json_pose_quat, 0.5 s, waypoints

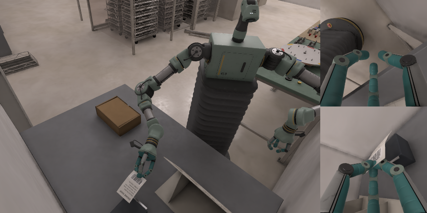R 666 -436 157, 96 -20 -17, -17 4 -98, 0, tips 0 -7 145, 4 3 146, -5 2 145. L 397 259 119, 0 0 -100, 83 56 0, 21, tips 0 19 146, 16 -9 147, -16 -9 146. Base. Camera 1110 -347 976, -74 -3 -67, -9 99 5
{"right": {"position": [0.666, -0.436, 0.157], "rotation": [0.406, -0.484, 0.594, -0.498], "gripper": 0.000, "thumb": [0.000, -0.007, 0.145], "index": [0.004, 0.003, 0.146], "middle": [-0.005, 0.002, 0.145]}, "left": {"position": [0.397, 0.259, 0.119], "rotation": [0.001, 0.466, 0.885, -0.001], "gripper": 0.021, "thumb": [0.000, 0.019, 0.146], "index": [0.016, -0.009, 0.147], "middle": [-0.016, -0.009, 0.146]}, "base": [0.000, 0.000, 0.000]}

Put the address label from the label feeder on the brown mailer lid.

{"right": {"position": [0.664, -0.437, 0.161], "rotation": [0.407, -0.484, 0.594, -0.498], "gripper": 0.043, "thumb": [0.000, 0.021, 0.124], "index": [-0.030, -0.018, 0.108], "middle": [0.028, -0.017, 0.111]}, "left": {"position": [0.398, 0.259, 0.119], "rotation": [0.002, 0.466, 0.885, -0.002], "gripper": 0.022, "index": [0.016, -0.010, 0.147], "middle": [-0.017, -0.010, 0.147]}, "base": [-0.001, -0.001, -0.004]}
